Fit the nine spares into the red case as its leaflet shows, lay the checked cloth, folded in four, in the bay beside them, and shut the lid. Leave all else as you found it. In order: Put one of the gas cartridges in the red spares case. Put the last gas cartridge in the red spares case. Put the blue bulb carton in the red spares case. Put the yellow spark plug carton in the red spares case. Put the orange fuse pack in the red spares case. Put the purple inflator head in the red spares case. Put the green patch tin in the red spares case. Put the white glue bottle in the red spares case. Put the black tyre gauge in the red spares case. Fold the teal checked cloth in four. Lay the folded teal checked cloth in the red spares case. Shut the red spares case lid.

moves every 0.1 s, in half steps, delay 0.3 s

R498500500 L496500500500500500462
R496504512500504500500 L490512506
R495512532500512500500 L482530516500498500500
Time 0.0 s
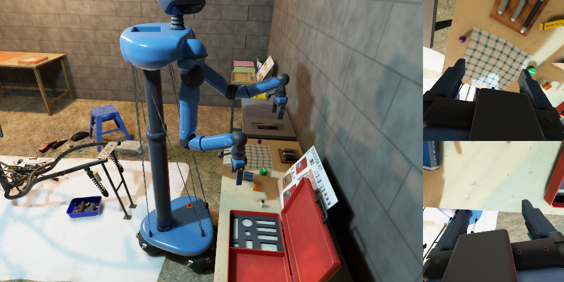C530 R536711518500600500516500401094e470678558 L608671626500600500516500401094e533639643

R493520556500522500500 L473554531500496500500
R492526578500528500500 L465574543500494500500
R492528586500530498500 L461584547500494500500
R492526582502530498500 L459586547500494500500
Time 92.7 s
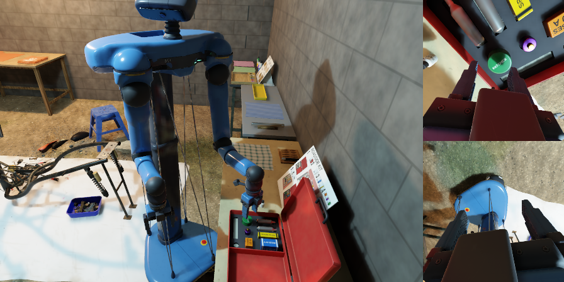C530 R449720443500600500407500464094e417676517 L550723470500600500423500436054e517675544

L562498579
L558500575
L541508555
L521520530
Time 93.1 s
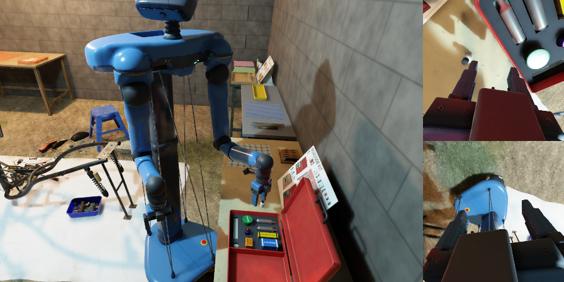C530 R449720443500600500407500464094e417676517 L563721487499600499423499436054e517677552

L506522512
hold
hold
hold
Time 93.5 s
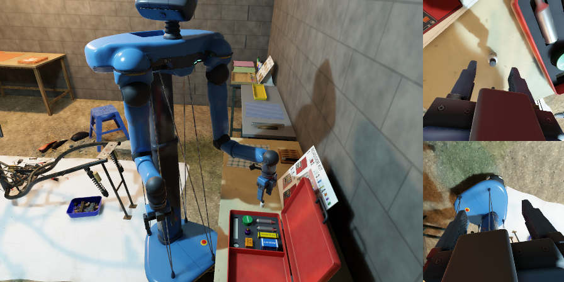C530 R449720443500600500407500464094e417676517 L571724497499600499423499436057e517677556

L498518502500500498484
L496536502
L496544502
L498544502
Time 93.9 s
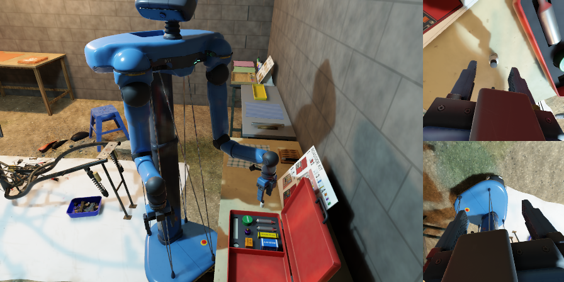C530 R449720443500600500407500464094e417676517 L571725497500600500423500436057e517677556

L498538502500500500500
L498530502
L498516502
L498506502
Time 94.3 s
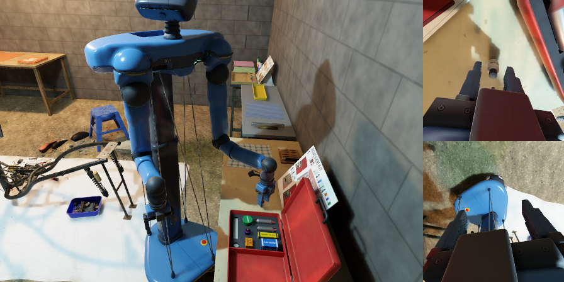C530 R449720443500600500407500464094e417676517 L570735497500600500423500436041e516678557

hold
L500498502500500500471
hold
hold
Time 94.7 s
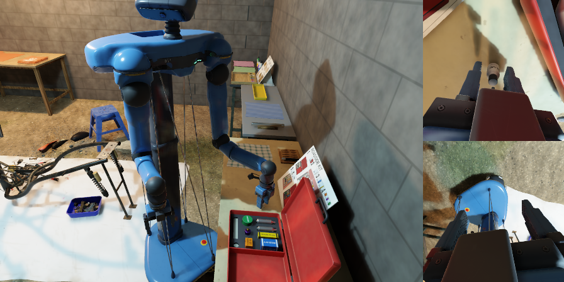C530 R449720443500600500407500464094e417676517 L570738497500600500423500436041e516678557

hold
hold
hold
hold
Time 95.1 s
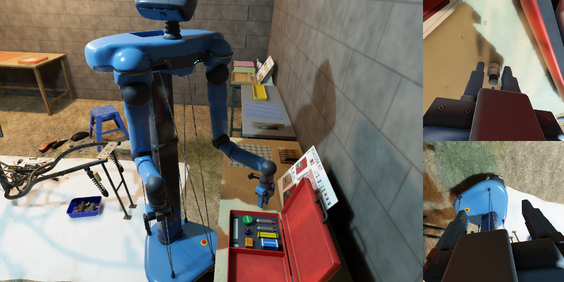C530 R449720443500600500407500464094e417676517 L571738497500600500423500436020e516678557

hold
L498478500500500500490
L496452498
L490432490500504500500
L482424476500510500500
L467446451500520500500
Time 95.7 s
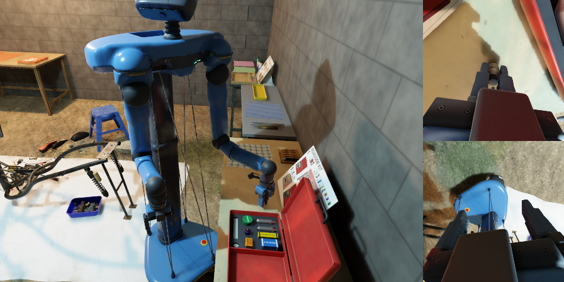C530 R449720443500600500407500464094e417676517 L571736497500600500423500436020e516678557

L452478427500528500500
L444494415500530500500
L442496413500532500500
L442498413500532502500
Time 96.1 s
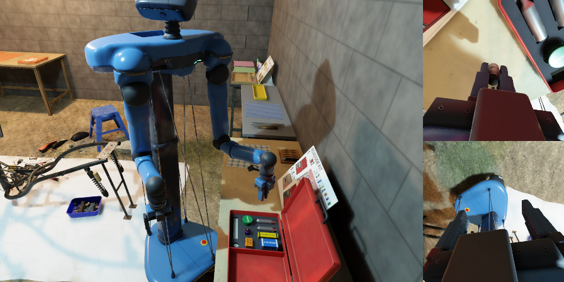C530 R449720443500600500407500464094e417676517 L566722491501600500418500443019e517677554

L444498415498530502500
L444496417498532500500
L444496415498532500500
L444496415498532500500
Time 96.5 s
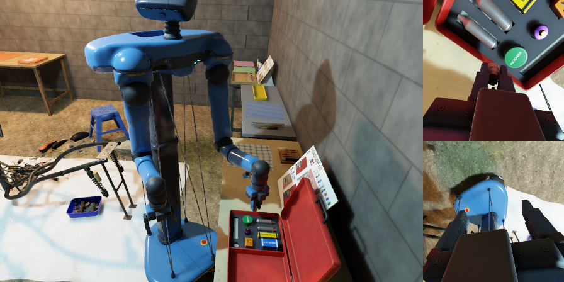C530 R449720443500600500407500464094e417676517 L554721472501600501407501464019e519675543

L444496415500530500500
L444498417500530500500
L448504423498528502500
L465528447498520502500
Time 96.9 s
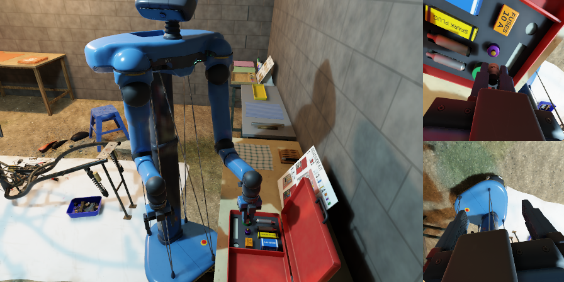C530 R449720443500600500407500464094e417676517 L540721450501600500400501491019e518668526

L481548474498512500500
L492548494
L498536502
L500518504
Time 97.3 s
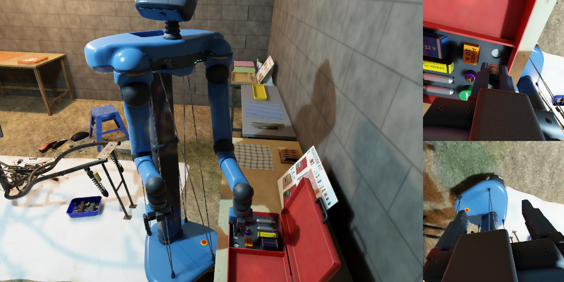C530 R449720443500600500407500464094e417676517 L532723436500600501400500508019e517663516

hold
L500500502
hold
hold
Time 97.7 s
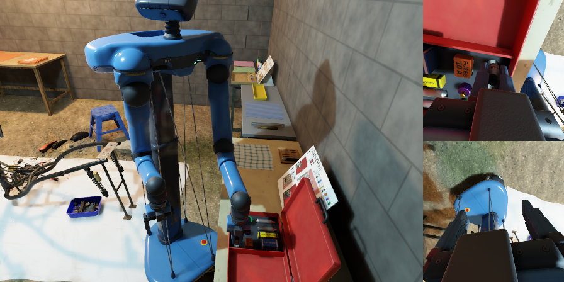C530 R449720443500600500407500464094e417676517 L531731435500600500401500510019e516662514

L500504502494500500500
L498508502488500502500
L498510502486500502500
L500508502488500500500
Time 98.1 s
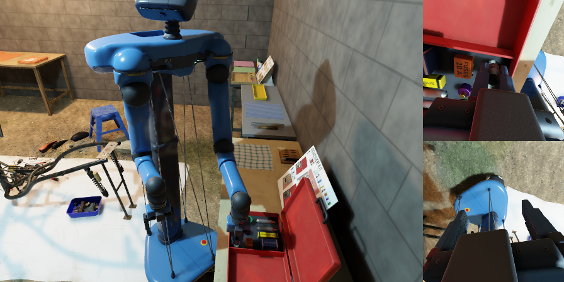C530 R449720443500600500407500464094e417676517 L531731435500600500400500510019e516662514

L500506506
L498502504
L498504502506500500500
L498508502512500500500
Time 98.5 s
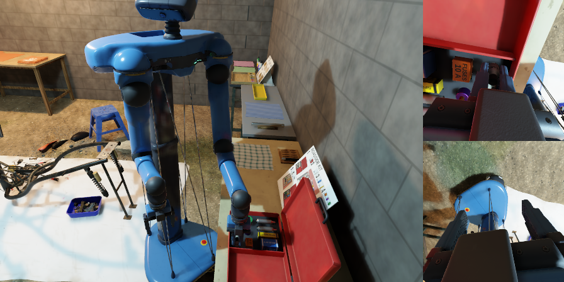C530 R449720443500600500407500464094e417676517 L531733435499600491400500510019e516665519

L498508500512500498500
L498508500512500498500
hold
L498502502502500500500
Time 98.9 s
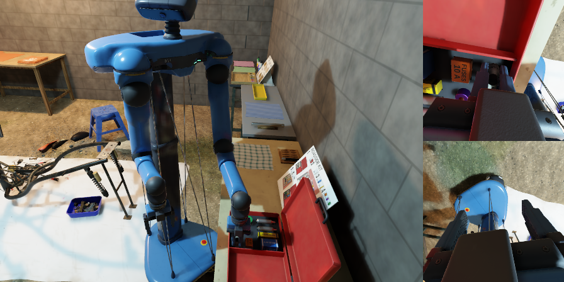C530 R449720443500600500407500464094e417676517 L531735435499600495400500510019e516664517

hold
hold
L500502504500500500510
L500502504500500500508
